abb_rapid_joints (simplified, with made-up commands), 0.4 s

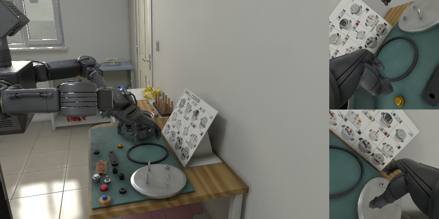R joints 101 38 -112 107 55 -62 82, 564 -117 152, 0 1 -100, 100 0 0, 75, tips 13 -4 104, 20 83 105, 6 83 105, -8 34 55, -18 33 50. L joints 92 35 -113 113 45 -57 77, 502 60 90, -2 2 -100, -94 33 2, 12, tips 14 -21 90, 14 -55 91, 5 -37 62, -8 -34 55, -18 -32 50. Torso joints 716. Base. Camera 375 -1097 624, 24 91 -33, 97 -26 0
T_ROB_R: MoveAbsJ [100.8,37.5,-112.0,106.7,55.3,-62.4,82.3], v10, fine, tool0;
T_ROB_R: g_MoveTo 75.0;
T_ROB_R: Set_thumb [12.7,-4.3,104.4];
T_ROB_R: Set_index [20.0,83.3,105.3];
T_ROB_R: Set_middle [5.8,83.2,105.4];
T_ROB_R: Set_ring [-8.0,34.1,55.3];
T_ROB_R: Set_little [-18.2,33.1,49.6];
T_ROB_L: MoveAbsJ [92.1,34.9,-112.6,113.5,45.1,-56.7,77.5], v10, fine, tool0;
T_ROB_L: g_MoveTo 12.3;
T_ROB_L: Set_thumb [14.1,-21.0,90.2];
T_ROB_L: Set_index [14.5,-55.4,91.3];
T_ROB_L: Set_middle [5.5,-36.5,62.5];
T_ROB_L: Set_ring [-8.4,-34.2,55.1];
T_ROB_L: Set_little [-17.9,-32.3,50.1];
Set_torso [716.0];
Set_base [0.0,0.0,0.0];

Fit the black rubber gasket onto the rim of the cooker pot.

T_ROB_R: MoveAbsJ [100.9,37.6,-111.9,106.8,55.5,-62.4,82.2], v10, fine, tool0;
T_ROB_R: g_MoveTo 74.8;
T_ROB_R: Set_thumb [12.7,-4.6,104.4];
T_ROB_R: Set_index [19.9,83.7,105.3];
T_ROB_R: Set_middle [5.8,83.0,105.4];
T_ROB_R: Set_ring [-8.0,34.2,54.8];
T_ROB_R: Set_little [-18.1,33.1,49.6];
T_ROB_L: MoveAbsJ [86.8,30.7,-113.8,110.0,37.6,-56.1,82.7], v150, fine, tool0;
T_ROB_L: g_MoveTo 10.9;
T_ROB_L: Set_thumb [14.1,-23.1,90.7];
T_ROB_L: Set_index [14.4,-56.5,91.3];
T_ROB_L: Set_middle [5.1,-36.6,61.9];
T_ROB_L: Set_ring [-8.4,-34.5,55.2];
T_ROB_L: Set_little [-18.0,-32.9,50.4];
Set_torso [714.8];
Set_base [-0.1,0.0,0.0];
